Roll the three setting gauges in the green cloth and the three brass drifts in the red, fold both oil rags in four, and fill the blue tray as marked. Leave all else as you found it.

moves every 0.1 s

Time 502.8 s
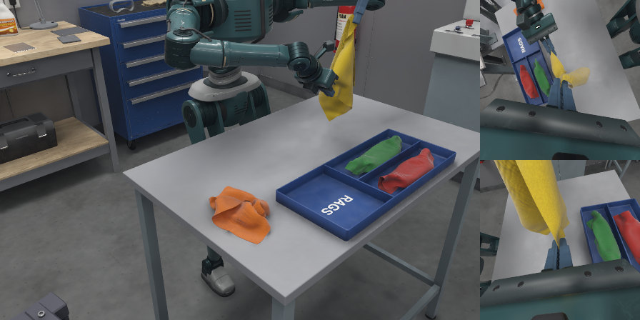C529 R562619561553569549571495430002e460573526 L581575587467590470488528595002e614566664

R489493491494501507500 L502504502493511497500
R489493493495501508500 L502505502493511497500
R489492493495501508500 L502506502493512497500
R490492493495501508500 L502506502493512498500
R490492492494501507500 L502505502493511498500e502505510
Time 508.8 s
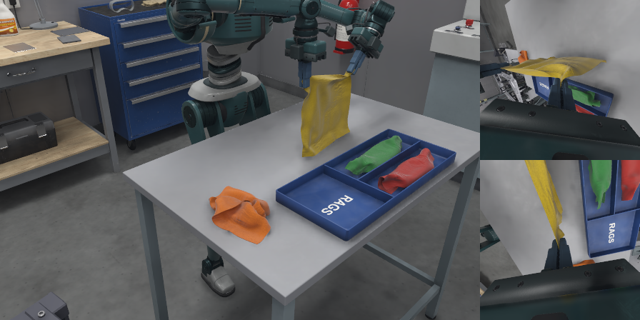C529 R541608550503600496567495426002e469544531 L582614591452576456572562530002e611594686

R493505507 L494505508
R493504507498500498500 L494505507
R493504507 L494505507
R493504507498500498500 L494505508
R493505507 L494505509
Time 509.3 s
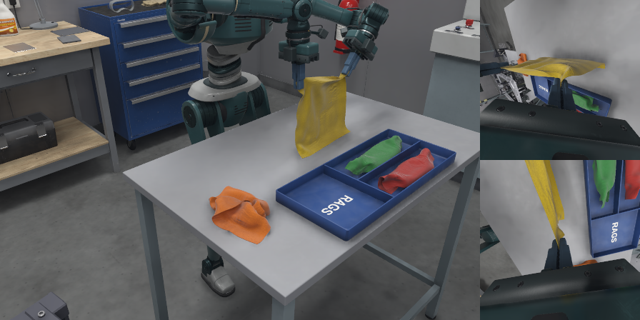C529 R537611554506600493567490426002e466544530 L578616594452576456572562530002e610595690

R493505508499500499500 L494505509
R493506508499500499500 L494506508501499500500
R492507508e497498500 L493508508
R492508507 L493509508501499500500
R493508507 L494509508501498500500
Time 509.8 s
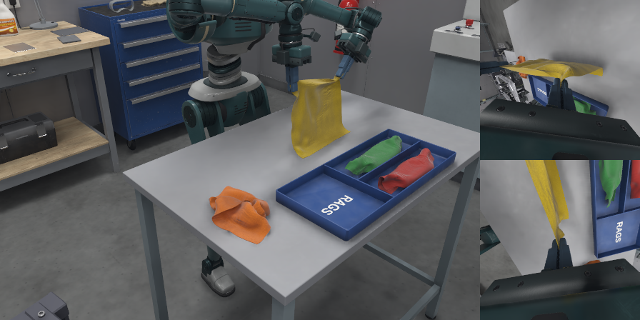C529 R534615558508599491567488427002e465544530 L575620598453576456572562531002e609595695

R493509508 L494510509501498501500
R492510508 L494511509501499501500
R492511508 L494512509502499501500
R492512508 L493512508502498500500
R492512508 L494512508501498500500
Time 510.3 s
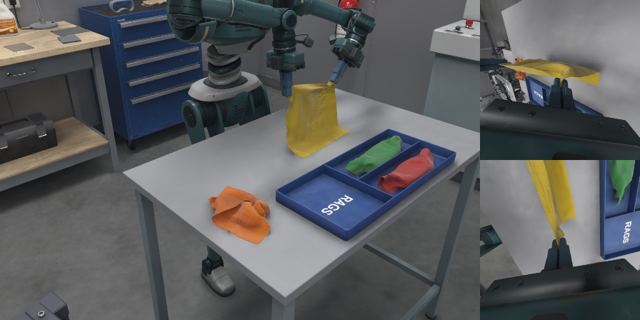C529 R530620562508599491567488427002e464546529 L571625602453576456569563535002e608596699

R492511508 L494512509501499500500
R493511508 L494512509501499501500
R493511508 L493512509502498501500
R492511508501500501500 L493512509
R492510508 L494511509501499500500
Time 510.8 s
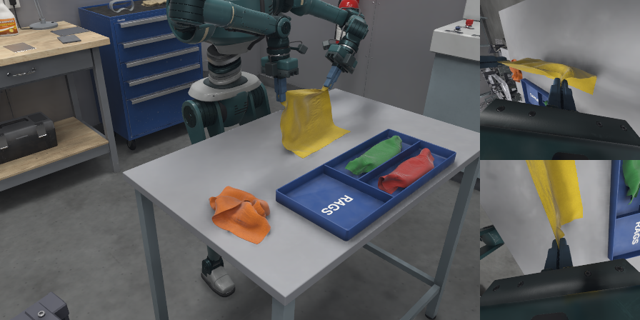C529 R526626566507599492567489427002e465549529 L567631607452576456567564538002e606596704

R492510508501500502500 L494511508501499500500
R492511508502500502500 L494511508502498500500
R492511508502500502500 L494511508
R492511508502500502500 L494511509501498501500
R493510508502500502500 L494512509501498501500
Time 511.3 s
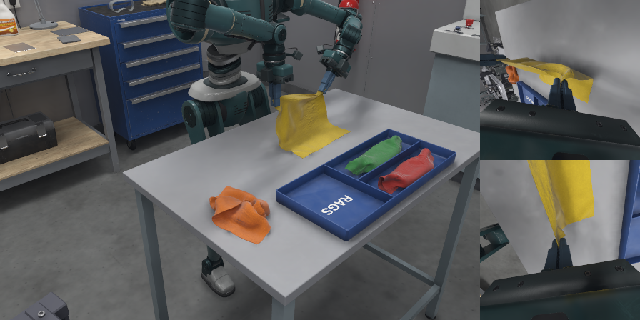C529 R522632570504600494567493426002e466552528 L563636611453576456566564540002e605597708

R493510508502500502500e502503499 L494511509
R492510508502500502500e503503500 L494511508502499500500
R492510508502500502500e502504499 L494511509502499501500
R493510507502500502500 L494511508501498501500
R494509506502500501500 L495510507501498500500
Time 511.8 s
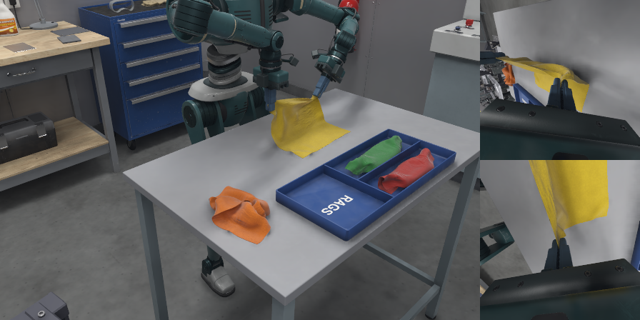C529 R519637574501600498567498426002e468554528 L560642615452576456563565543002e603596712

R495507505501500501500 L496508506
R495506504501500501500 L498506505
R497504503501500501500 L499505504501500500500
R498503501 L499503503
R499501500 L500502501501499500500
